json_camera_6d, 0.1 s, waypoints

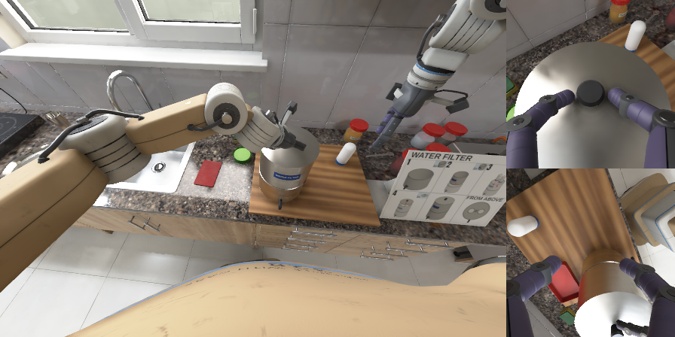R 330 -82 448, 0 58 81, -57 67 -48, 63, tips 0 -40 146, 0 40 147. L 117 -93 533, 47 -8 88, 77 52 -37, 36, tips 0 27 145, 0 -25 146. Base. Head -7 54. Camera 708, 0 -58 -81
{"right": {"position": [0.330, -0.082, 0.448], "rotation": [0.822, 0.463, -0.331, -0.569, 0.668, -0.479], "gripper": 0.063, "thumb": [0.000, -0.040, 0.146], "index": [0.000, 0.040, 0.147]}, "left": {"position": [0.117, -0.093, 0.533], "rotation": [0.424, -0.853, -0.304, 0.775, 0.515, -0.366], "gripper": 0.036, "thumb": [0.000, 0.027, 0.145], "index": [0.000, -0.025, 0.146]}, "base": [0.000, 0.000, 0.000], "head": [-0.120, 0.949]}

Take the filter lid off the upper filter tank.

{"right": {"position": [0.331, -0.081, 0.448], "rotation": [0.827, 0.460, -0.324, -0.563, 0.670, -0.484], "gripper": 0.063, "thumb": [0.000, -0.041, 0.146], "index": [0.000, 0.040, 0.147]}, "left": {"position": [0.117, -0.092, 0.533], "rotation": [0.423, -0.853, -0.304, 0.775, 0.515, -0.367], "gripper": 0.036, "thumb": [0.000, 0.028, 0.146], "index": [0.000, -0.028, 0.147]}, "base": [0.000, 0.000, 0.000], "head": [-0.111, 0.940]}
